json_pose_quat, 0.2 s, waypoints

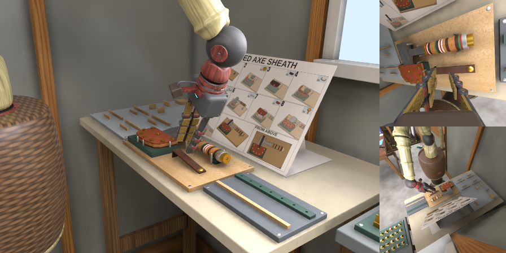R 460 -223 67, 3 48 -88, -20 -86 -48, 31. Base. Camera -28 -859 371, 58 75 -32, 79 -61 0
{"arm": {"position": [0.460, -0.223, 0.067], "rotation": [0.248, -0.963, 0.102, 0.012], "gripper": 0.031}, "base": [0.000, 0.000, 0.000]}

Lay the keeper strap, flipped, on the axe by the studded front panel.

{"arm": {"position": [0.460, -0.223, 0.066], "rotation": [0.234, -0.972, 0.025, -0.007]}}
